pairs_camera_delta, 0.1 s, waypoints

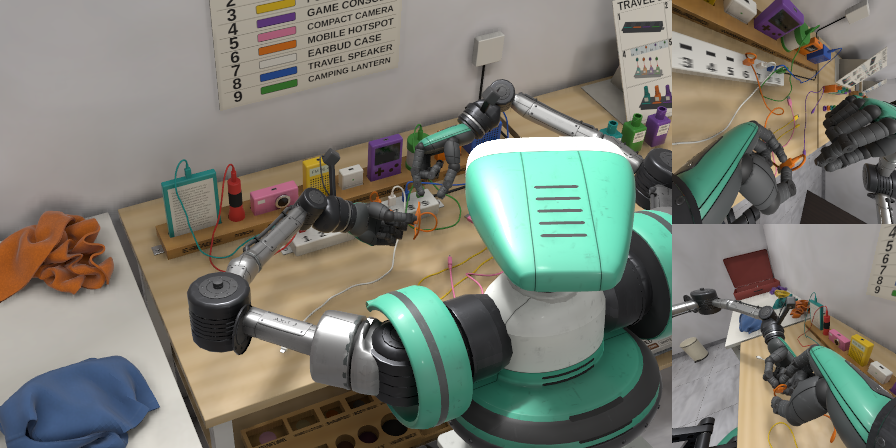R 176 -62 1722, -14 99 -9, -98 -13 14, 11, tips 15 28 124, 15 65 125, 6 44 75, -10 40 67, -21 39 59. L 155 -5 1742, 98 13 -13, -12 -9 -99, 3, tips 18 -32 108, 18 -55 110, 6 -45 63, -10 -43 56, -22 -41 51. Base. Camera 1324, 1 -74 -67

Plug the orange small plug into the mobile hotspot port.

R: position x=-3 y=+1 z=-1 grip=+1 thumb thumb_x=+0 thumb_y=+0 thumb_z=+0 index index_x=+0 index_y=+0 index_z=+0 middle middle_x=+0 middle_y=+0 middle_z=-1 ring ring_x=+0 ring_y=+0 ring_z=+0 little little_x=+1 little_y=+0 little_z=-1 | L: position x=+0 y=+0 z=+0 rotation rx=+0.4 ry=-0.1 rz=+0.3 grip=-3 thumb thumb_x=-1 thumb_y=-6 thumb_z=-5 index index_x=+3 index_y=+12 index_z=-8 middle middle_x=+0 middle_y=+1 middle_z=+1 ring ring_x=+0 ring_y=+0 ring_z=+0 little little_x=+0 little_y=+0 little_z=+0 | base forward=+0 left=+0 turn_left=+0.0
